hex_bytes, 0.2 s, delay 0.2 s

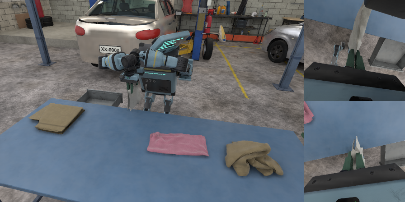R -131 569 1079, 0 100 1, -98 0 21, 10. L -102 569 1205, 1 100 1, -98 0 21, 4. Base. Camera 1588, 1 51 86, 100 -2 0

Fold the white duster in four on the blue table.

800800800800800800F1E800800800800800800F2086F860800
